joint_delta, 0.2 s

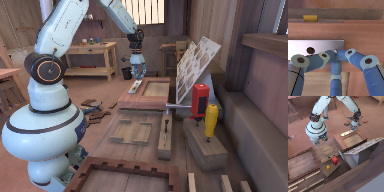R joints -41 26 104 -7 45 0, 358 318 106, 0 0 -100, 71 71 0, 5, tips 0 -10 145, 8 5 146, -9 6 146. Torso joints 273. Base. Camera 333 -657 417, 5 91 -42, 100 -8 -6

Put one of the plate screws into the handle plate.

R500503501500496500495t500504499i494497496m506497497
